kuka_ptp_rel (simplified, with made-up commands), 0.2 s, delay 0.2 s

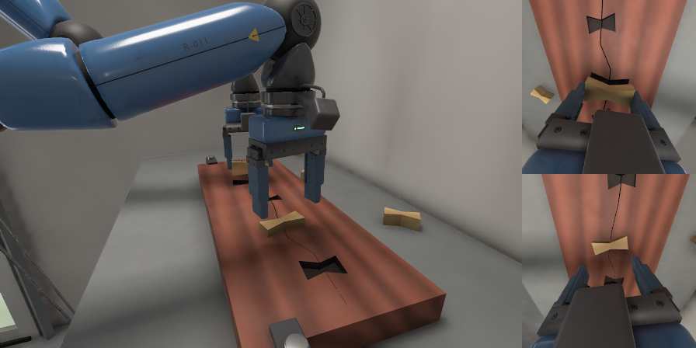R joints 4 21 85 0 -106 -97, 560 -249 62, 0 0 -100, 100 5 0, 80. L joints -24 38 55 0 -93 -85, 602 -14 50, 0 0 -100, -94 33 0, 81. Torso joints 755. Base. Camera 378 -546 228, 40 85 -34, 90 -44 -3

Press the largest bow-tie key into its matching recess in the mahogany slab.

R: PTP_REL {A1 -0.01, A2 -0.04, A3 0.09, A4 0.00, A5 -0.03, A6 0.01}
L: PTP_REL {A1 0.02, A2 0.19, A3 -1.70, A4 0.00, A5 1.52, A6 -0.02}
L: GRIP(71.4)
